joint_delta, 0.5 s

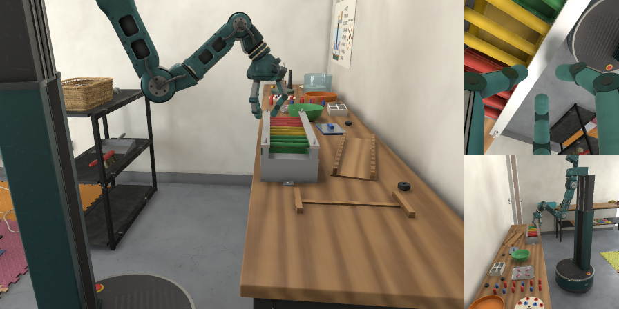R joints 1 14 117 -12 -92 -166, 485 -33 136, 0 -1 -100, -94 33 0, 37, tips 0 -27 152, 23 14 153, -23 13 153. Torso joints 712. Base. Camera 159 -972 355, 23 92 -33, 97 -24 -1

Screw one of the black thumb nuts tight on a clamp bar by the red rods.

R500505503500490498501t500500500i500500500m500500500 B500500505
